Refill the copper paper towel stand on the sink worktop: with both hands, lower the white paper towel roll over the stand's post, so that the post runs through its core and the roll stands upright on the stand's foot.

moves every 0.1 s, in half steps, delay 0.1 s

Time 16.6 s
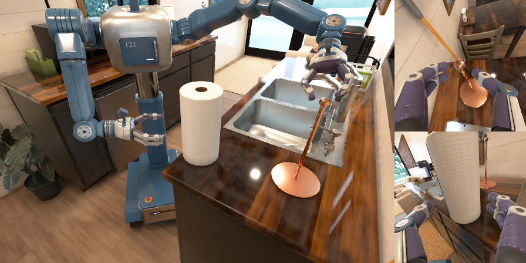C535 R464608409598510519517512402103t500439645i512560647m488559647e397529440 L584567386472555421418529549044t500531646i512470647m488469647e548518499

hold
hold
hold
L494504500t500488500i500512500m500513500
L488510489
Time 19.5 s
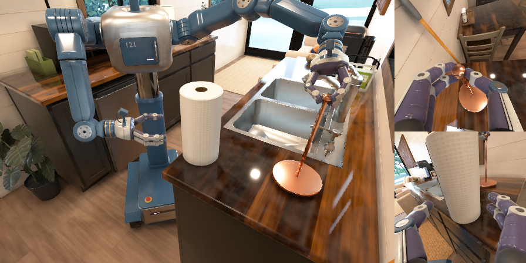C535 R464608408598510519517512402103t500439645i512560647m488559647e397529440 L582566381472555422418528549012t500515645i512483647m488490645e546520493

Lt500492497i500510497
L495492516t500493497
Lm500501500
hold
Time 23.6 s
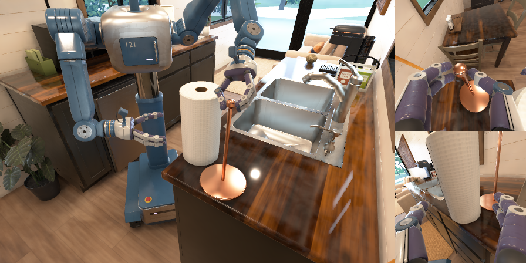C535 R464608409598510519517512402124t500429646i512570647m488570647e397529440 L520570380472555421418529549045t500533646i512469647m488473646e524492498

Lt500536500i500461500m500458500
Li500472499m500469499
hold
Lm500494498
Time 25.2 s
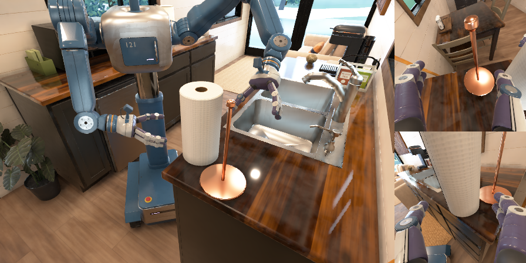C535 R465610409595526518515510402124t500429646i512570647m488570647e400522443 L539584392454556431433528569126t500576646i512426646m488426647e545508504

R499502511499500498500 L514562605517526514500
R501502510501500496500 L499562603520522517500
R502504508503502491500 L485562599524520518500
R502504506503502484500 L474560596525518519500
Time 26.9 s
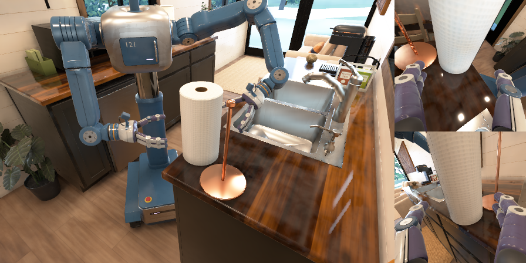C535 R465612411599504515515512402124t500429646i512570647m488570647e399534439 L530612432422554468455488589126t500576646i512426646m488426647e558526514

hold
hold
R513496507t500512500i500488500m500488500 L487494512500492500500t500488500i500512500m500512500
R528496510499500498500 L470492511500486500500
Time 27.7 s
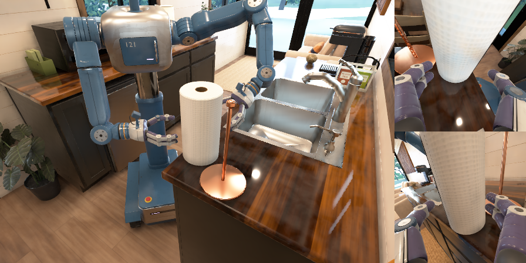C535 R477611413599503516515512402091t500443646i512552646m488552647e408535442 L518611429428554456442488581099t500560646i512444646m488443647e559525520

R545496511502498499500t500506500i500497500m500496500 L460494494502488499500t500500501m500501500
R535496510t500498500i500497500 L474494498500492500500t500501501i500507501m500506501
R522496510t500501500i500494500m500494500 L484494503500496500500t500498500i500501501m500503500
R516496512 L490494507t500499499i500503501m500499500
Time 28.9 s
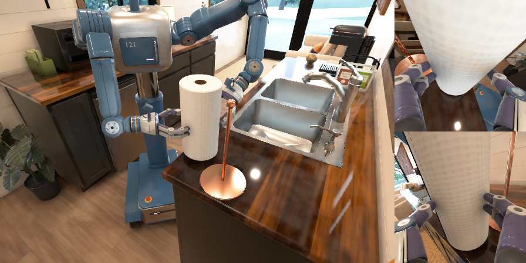C535 R484601412599504515515513402089t500444646i512550646m488552646e414528448 L510601422431554451437489576100t500560645i512439645m488446646e555516518

R496404480 L489400485
R493402479 L488400481
R491400480499500498500 L488400481
R492396482 L488396481500504500500
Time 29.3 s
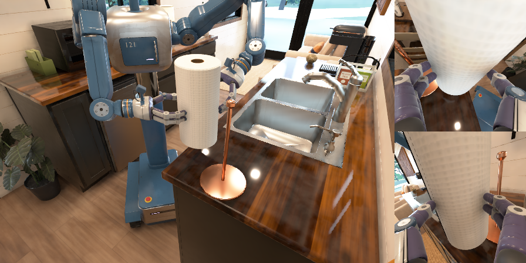C535 R482581406599503515514513402089t500444646i512550646m488551646e411515452 L507581416431554452437488577099t500559645i512439645m488447647e547504518

R493396485499500498500 L486394481
R492396488499502498500 L486394481501504502500
R494396489 L486396483
R498398488500500500500 L490396482499504503500
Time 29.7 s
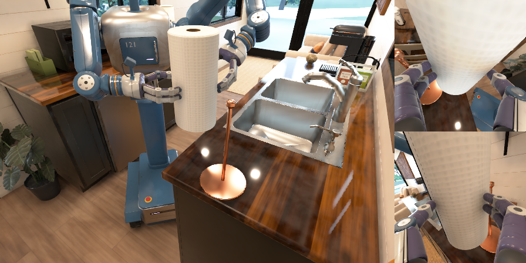C535 R480560401599503513512513402089t500445646i512550646m488551646e407503458 L505559410430555453439488578099t500559645i512439645m488447647e536492516

R502396487500502500500 L495394483
R508394485 L500394481500504500500
R517398480 L509398476
R528406475 L522408470
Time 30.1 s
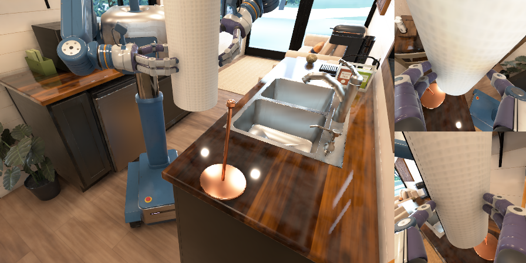C535 R481538396599503512511513401088t500445646i512550646m488551646e404496463 L506538405430555455440489579098t500559646i512440645m488447647e527486514

R546428467 L541428462
R565448461 L558450457
R570476463 L565476459
R566502471500500500500 L561494466
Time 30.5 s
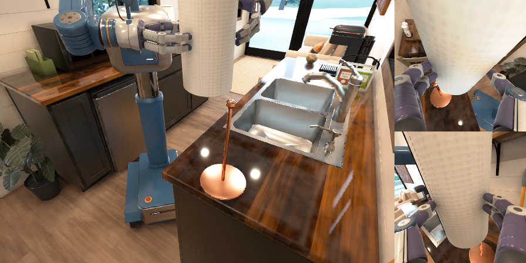C535 R492527386599503512511513402088t500445646i512549646m488550646e407503459 L517527395429555455440488579098t500559646i512440645m488448647e526491502

R551518482503500501500 L547504477
R537520492504500501500 L536506487
R524522503504500501500 L522506497
R516526510 L513506502501500502500
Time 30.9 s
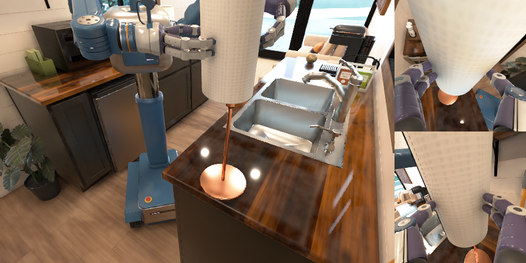C535 R502529380599503512512513402088t500445646i512549646m488550646e410514452 L527528389429554455441488580098t500559646i512440645m488448647e529499493

L504504507
hold
hold
hold
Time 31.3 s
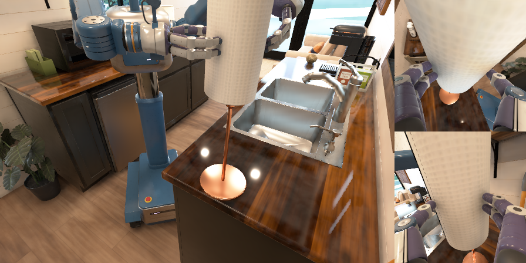C535 R503528380599503512511511401087t500445646i512549646m488550646e411515452 L528529389429554455441488580097t500559646i512440645m488449647e529501491

R497542516 L494510508
R502552512 L499520504501500497500
R500558513 L499528504
R495562518509500501500 L496532508500502500500
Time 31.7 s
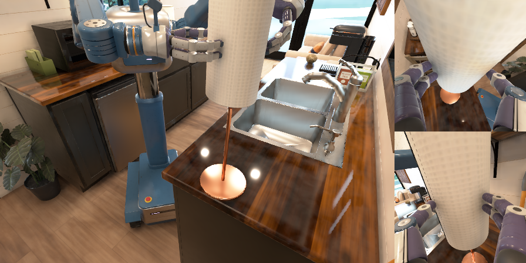C535 R504531378599503512512511401087t500445646i512549646m488550646e411519450 L529532388429555455441488580097t500558646i512440646m488449647e529502490

R493562523 L493532513
R491562526508502504500 L494534514
R493576525 L493546513500502500500
R495594525508504504500 L495566510500504500500
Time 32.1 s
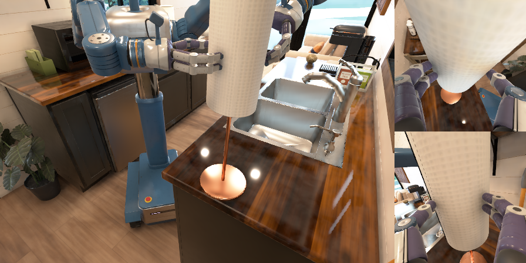C535 R504538379599502511510510401087t500445646i512548646m488550646e412520450 L529539388429554456442489580097t500558646i512441646m488449647e531504490

R495616523508504504500 L497588505502504499500
R496628522508504504500 L499604504502506499500
R497632524507506502500 L500610506500506500500
R496634526507506502500 L499614509500506500500
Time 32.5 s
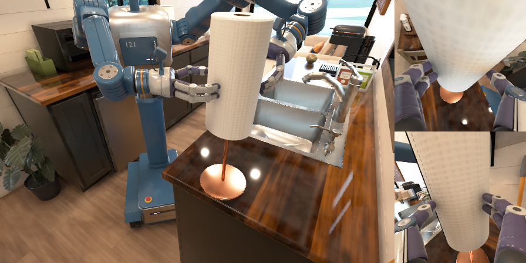C535 R504559379600502506505510401087t500445646i512548646m488550646e414525449 L530560387427554459445489583097t500558646i512441646m488449647e533510486

R496630526507504502500 L497612509502506499500
R496624526505504503500 L497610509502506499500
R496626526505504503500 L493612511502506499500
R496626526505504503500 L492614513503506501500
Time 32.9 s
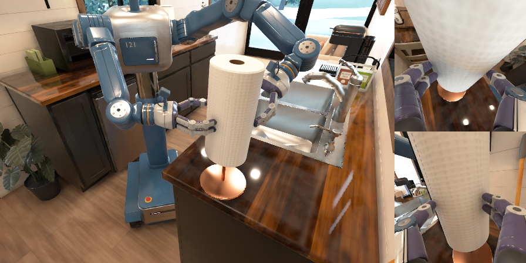C535 R504584380600501501501511401087t500445646i512548646m488550646e415537445 L530584386425554463449488585096t500558646i512441646m488449647e535522479

R494620529505504503500 L490608514503506501500
R495608531508504504500 L489598518503506501500
R493592532 L488582521503506503500i500510502
R493574532505502503500 L486566521
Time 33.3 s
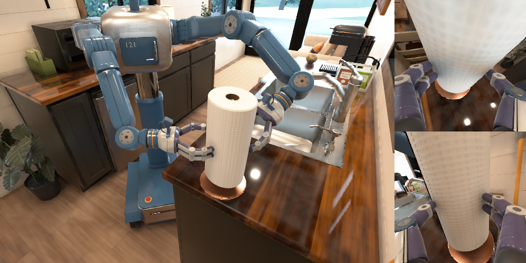C535 R505604381600502498497512401087t500445646i512548646m488550646e414553444 L531604386423554466453488587096t500558646i512441646m488449647e534538473

R491554530 L482548524505504503500i500510501
R491540532t500503500i500497501 L481532527
R491528530m500496501 L481516527
hold
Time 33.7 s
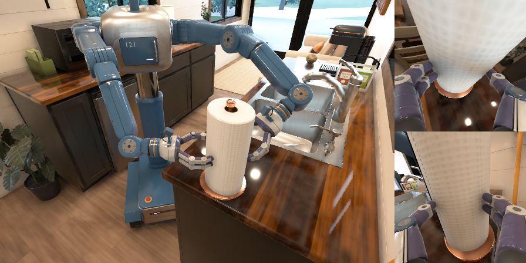C535 R504609381600501496496511401087t500445646i512548647m488550646e414558444 L531610385423554467454488588096t500558646i512442646m488449647e533546471

L482512529505500503500
Ri500496500m500495500
hold
R489520531t500502500i500497500m500497500 L484512528i500506501
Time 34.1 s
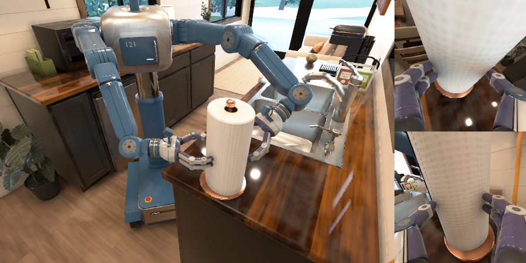C535 R505610381600501496496510401087t500445646i512548647m488550646e414559444 L531610385423554467454489588096t500558646i512442646m488449647e533545471

R476520531t500501500i500499500m500499500 L499512538505496503500t500499500i500502500
R461516529t500499500i500502500m500502500 L517508547505492503500t500501500i500499500m500499500
R440504523505500503500t500495500i500507500m500506500 L529502552504490501500t500505500i500495500m500495500
R427492521503500501500t500484499i500519500m500518500 L524502551504490501500t500516500i500484500m500481500
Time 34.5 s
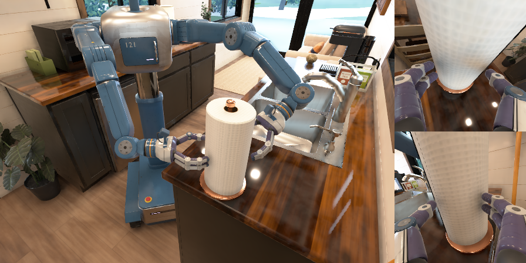C535 R498610381600502496496511401089t500444646i512550647m488551647e412553442 L537610389424554463450489586097t500559646i512442646m488448647e537542474

R426486519t500487500i500519500m500517500 L510502539t500516500i500484501m500482501
R436486516503498501500t500491500 L496504526t500512499i500489500
R447488510t500496500m500505500 Lt500505499m500493499
R461490510m500502500 L490506516503498501500
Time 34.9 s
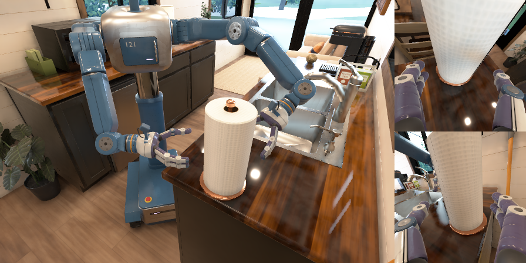C535 R485607382600502496496511401120t500431646i512568647m488568647e406544440 L539610392425554462448489585126t500575646i512426646m488429647e539540476

R480492510t500499500 Lt500500499
Lt500499500
Rt500501500
hold
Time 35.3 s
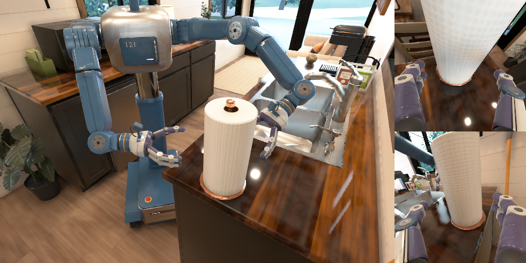C535 R482606383600502496496512401121t500430646i512568647m488569647e405542440 L539610392425554461448489585126t500574645i512426646m488427647e539539477

hold
hold
R500496506
R500496506
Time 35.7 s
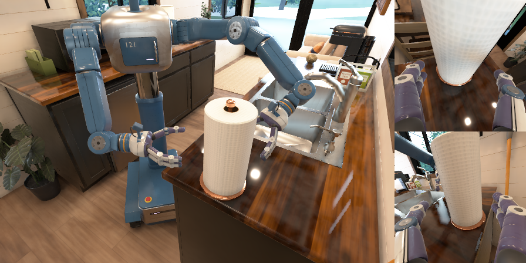C535 R482606382600502496496512401120t500431646i512568647m488569647e405542440 L539610392425554461448489585126t500574645i512426646m488427647e539539477

L491502518
hold
hold
L500476519510492499500t500495500i500507500m500506500
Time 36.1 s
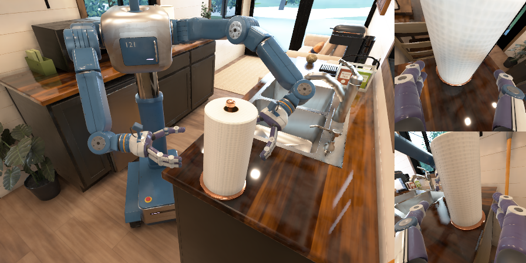C535 R482606382600502496496512401120t500431646i512568647m488569647e405543440 L539610392425554461448489585126t500574645i512426646m488427647e539539477

L507444521518486497500t500487500i500513500m500512500
R499494509 L508414527523482495500i500512500m500512500
L503400535525480494500t500491500i500512500m500511500
L495396537525480492500t500494500i500512500m500511500
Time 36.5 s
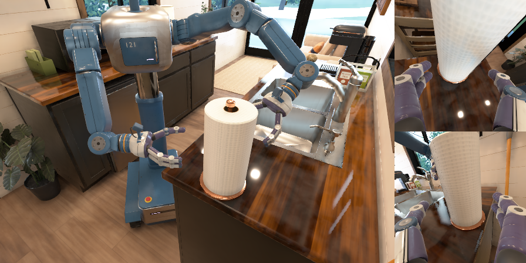C535 R482606382600502496496512401120t500431646i512568647m488569647e405543440 L541594395432563462438479576104t500561646i512440646m488440647e540522485

L491392530524478488500t500495500i500512500m500511500
L482388516521472481500t500494500i500512500m500511500
L471394503519466475500t500493500i500512500m500511500
L458414486516462470500t500492500i500512500m500512500
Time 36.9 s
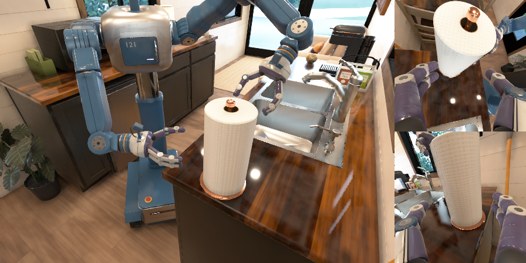C535 R482606382600502496496512401120t500431646i512568647m488569647e405543440 L537572397449576460422478558083t500554646i512455647m488453647e535502497

L447434471511460463500t500491500i500512500m500512500
L440460462506460460500t500491500i500510500m500512500
L439480460501462464500t500491500i500505500m500505500
L444492467499468469500t500491500i500504500m500505500
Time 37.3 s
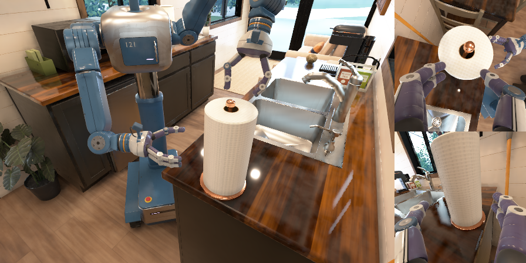C535 R482606382600502496496512401120t500431646i512568647m488569647e405543440 L526562389485588455405500532060t500544646i512467647m488466647e514487496

L451498478496476474500t500489500
L465500488494482481500t500499500i500503500m500503500
L475498493494488487500t500496499i500505499m500506499
L487498500496494493500i500501500m500502500
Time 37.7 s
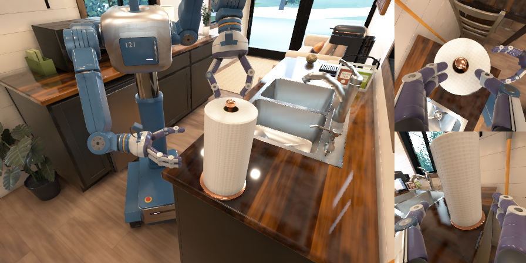C535 R482606382600502496496512401120t500431646i512568647m488569647e405543440 L518563384506587451403516518050t500537646i512470646m488470647e498484493

Lt500492499i500503499m500504499
Lt500499500i500499500m500499500
Lt500498500i500498500m500498500
hold
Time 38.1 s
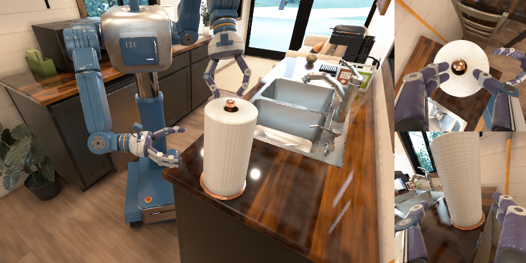C535 R482606382600502496496512401120t500431646i512568647m488569647e405542440 L518563384507587451403518517045t500533645i512471646m488471646e497484494

hold
hold
L500496506
hold
L500498506
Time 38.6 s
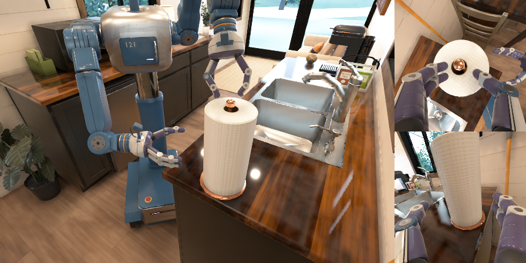C535 R482606382600502496496512401120t500431646i512568647m488569647e405542440 L518562384507587451403518517045t500532645i512470646m488470646e497484494

hold
hold
L501512496t500489500i500511500m500512500
L503526489501500502500
L502530487t500489500i500511500m500512500
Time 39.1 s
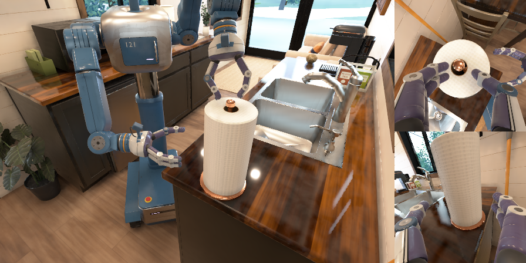C535 R482606382600502496496512401120t500431646i512568647m488569647e405542440 L518566383507587451403517517031t500525645i512476646m488477647e498485491

L503524489t500492500i500508500m500507500
L501512496500500500500t500496499i500503499m500503499
Lt500491496i500508497m500507497
Lt500483492i500515494m500513494
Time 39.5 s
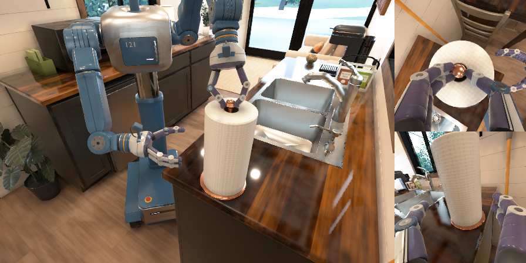C535 R482606382600502496496512401120t500431646i512568647m488569647e405542440 L518569380506587451403517517018t500517644i512480646m488484646e498487489

Lt500483491i500517493m500513494
Lt500484494i500518494m500510497
Lt500487495i500516495m500505499
Lt500489496i500514496m500503500
hold
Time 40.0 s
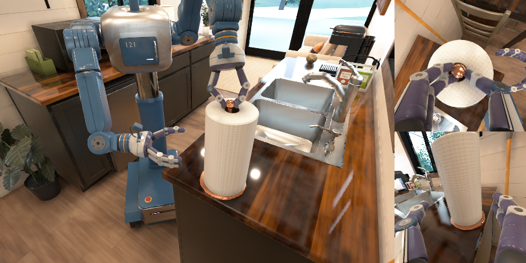C535 R482606382600502496496512401120t500431646i512568647m488569647e405543440 L518569380506587451403517517013t500515643i512481646m488490644e498487489

Lt500487495i500515495m500504499
hold
L501496504i500516495
L501492504t500486494i500517494m500505498
L501488504t500487495i500516495m500504499
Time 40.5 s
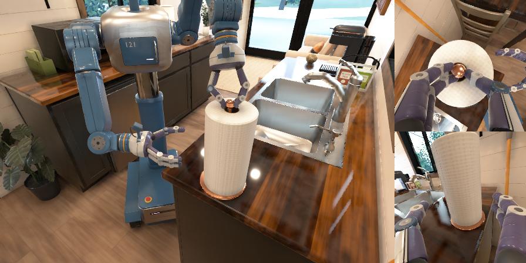C535 R482606382600502496496512401120t500431646i512568647m488569647e405543440 L518569381506587451403517517013t500516644i512482646m488490644e498487489

L499484504t500485494m500505498
L499478504t500483492i500518493m500507497
L498476507t500481491i500520492m500508496
Lt500481491i500521492m500509496
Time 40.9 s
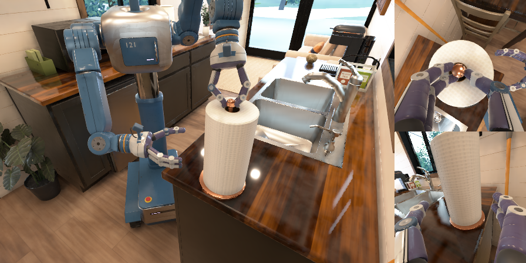C535 R482607382600502496496512401120t500431646i512568647m488569647e405542440 L518567380506587452403517517013t500515644i512481646m488490645e498487489

L497486509t500481491
hold
Lt500482492m500508497
L500492508
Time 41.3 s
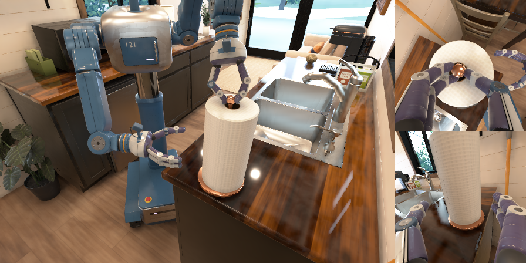C535 R482606382600502496496512401120t500431646i512568647m488569647e405542440 L518566380506587451403517517012t500515644i512482647m488491644e498486490

L507490508i500520492m500507497
L515486508
L526486509t500483492
L537486509i500519492m500506497
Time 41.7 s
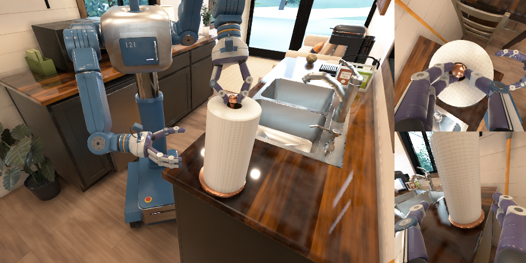C535 R482606382600502496496512401120t500431646i512568647m488569647e405542440 L521565380506587451403516517012t500515644i512482647m488491645e500487490

L547486508
L555486510
L564488511t500484493
L575492512
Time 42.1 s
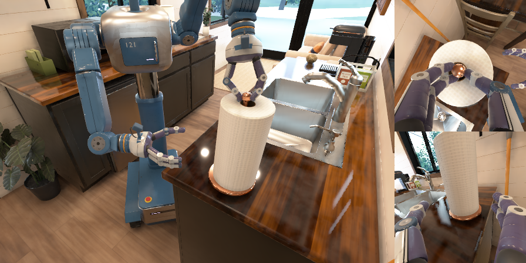C535 R482607382600502496496512401120t500431646i512568647m488569647e405542440 L531563380506587451403516517012t500515644i512482647m488490645e509489491

L585492511
L592492513
L592494513
L595494514
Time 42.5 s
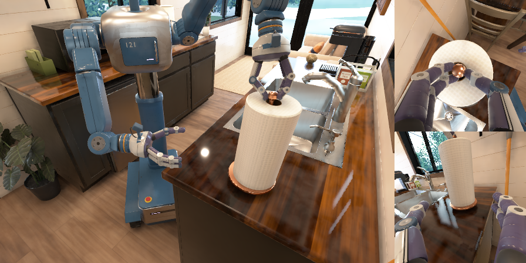C535 R482607382600502496496512401120t500431646i512568647m488569647e405542440 L550563381505587451403516518012t500515644i512482647m488490645e521496490

L586492515
L574492515501498497500
L562502516
L548512519502498499500m500505498
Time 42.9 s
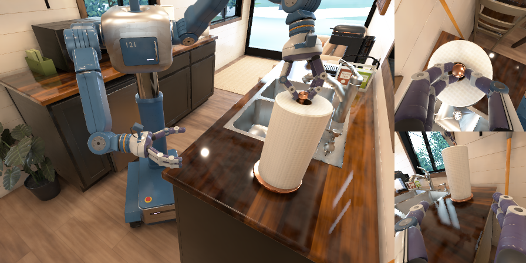C535 R482606382600503496496512401120t500431646i512568647m488569647e405542440 L569564382506588452403516518012t500516644i512482647m488491645e529504487

L540516519
L531518520501500502500
L521520521
L511518522
